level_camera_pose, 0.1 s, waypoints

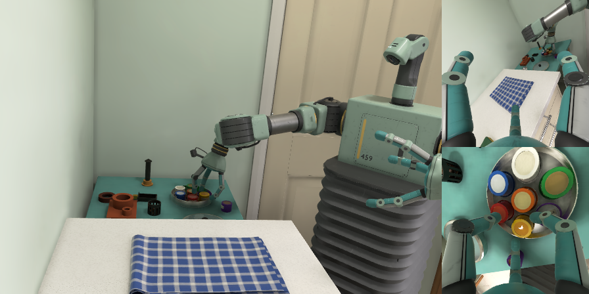R -8 611 1423, -29 93 -21, 75 36 55, 58, tips 0 -36 147, 31 18 146, -33 20 147. L 369 271 849, -80 8 60, 60 3 80, 142, tips 0 82 147, 71 -41 147, -71 -41 147. Base. Camera 1455, 3 29 96, 100 -9 0
R498653606471593479575536555058t500500500i500500500m500500500 L592568462420508560560503580142t500500500i500500500m500500500 B500500500

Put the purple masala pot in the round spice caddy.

R498652606471593479575536556056t500501500m502498500
